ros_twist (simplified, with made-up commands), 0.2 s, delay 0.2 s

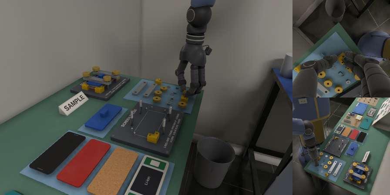R 594 -121 830, -1 0 -100, -100 6 1, 19, tips 0 -22 176, 15 18 177, -15 20 178. Camera 114 341 1157, 75 -44 -50, -49 -87 4

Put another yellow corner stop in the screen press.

twist: {linear: {x: -0.022, y: 0.045, z: 0.092}, angular: {x: 0.01, y: 0.00, z: -0.51}}
gripper: {position: 0.004}
thumb: {thumb_x: 0.000, thumb_y: 0.014, thumb_z: -0.005}
index: {index_x: 0.000, index_y: -0.004, index_z: -0.005}
middle: {middle_x: 0.000, middle_y: -0.005, middle_z: -0.005}
